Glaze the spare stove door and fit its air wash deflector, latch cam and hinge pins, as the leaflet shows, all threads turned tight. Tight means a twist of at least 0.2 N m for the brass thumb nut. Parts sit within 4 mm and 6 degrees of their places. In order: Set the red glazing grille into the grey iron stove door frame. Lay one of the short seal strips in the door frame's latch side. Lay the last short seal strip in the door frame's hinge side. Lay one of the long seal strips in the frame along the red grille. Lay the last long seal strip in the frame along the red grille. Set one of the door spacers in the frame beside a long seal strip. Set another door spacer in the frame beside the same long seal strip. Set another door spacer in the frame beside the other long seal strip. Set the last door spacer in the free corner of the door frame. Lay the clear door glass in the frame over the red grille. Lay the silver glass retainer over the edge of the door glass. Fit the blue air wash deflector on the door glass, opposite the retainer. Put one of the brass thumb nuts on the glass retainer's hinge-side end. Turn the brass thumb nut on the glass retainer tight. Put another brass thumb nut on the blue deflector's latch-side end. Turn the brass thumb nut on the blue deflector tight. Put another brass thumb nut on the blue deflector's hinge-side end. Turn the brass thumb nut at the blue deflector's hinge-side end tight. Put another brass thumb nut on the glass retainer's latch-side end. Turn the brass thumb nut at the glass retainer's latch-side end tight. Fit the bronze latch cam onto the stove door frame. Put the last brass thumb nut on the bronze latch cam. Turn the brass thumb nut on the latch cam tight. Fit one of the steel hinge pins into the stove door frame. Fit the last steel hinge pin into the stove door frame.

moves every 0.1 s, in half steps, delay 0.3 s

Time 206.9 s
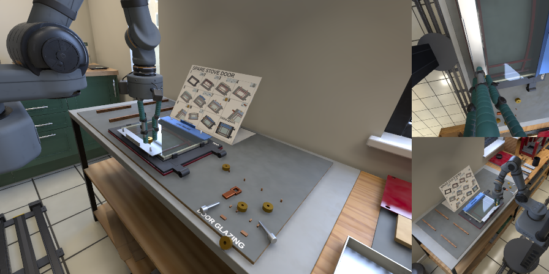C525 R458573399500600500521500598023e446445381

R505506491e511504491
R505506491e510504495
R504508496e510506499
R502508500
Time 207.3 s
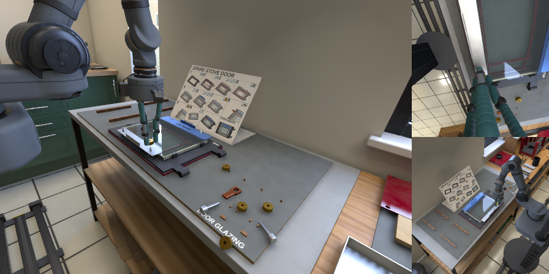C525 R460574397501600499521500598023e448446380

R500510500
R500510498
R500510498
R500510500
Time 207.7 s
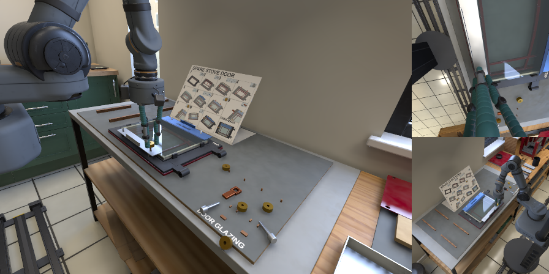C525 R460576396501600500521500598023e449447380

R500512500
R500510500
R500500500
hold
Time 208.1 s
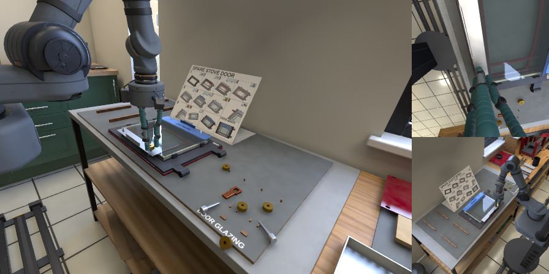C525 R460579396501600500521500598023e451448382

hold
hold
hold
hold
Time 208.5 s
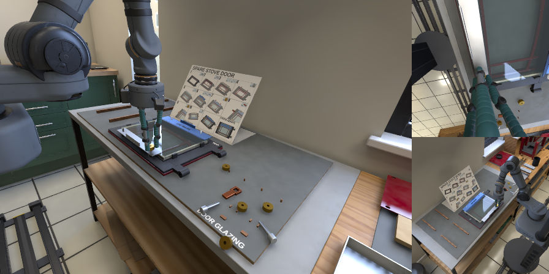C525 R460579396501600500521500598023e451448382

R502500500500544502500e505502489
R502500500500590502500e508506481
R502500500500608502500e506506477
R502500500500608500500e502504478
R500500500500608500500e502508476
R500500500500610500500e502508476
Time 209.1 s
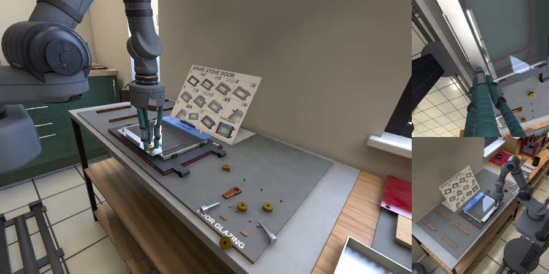C525 R460579396500600500559500581023e452449380

R500500500500610500500
R500500500500608500500
R500500500500608500500e499500494
R500500500500608500500
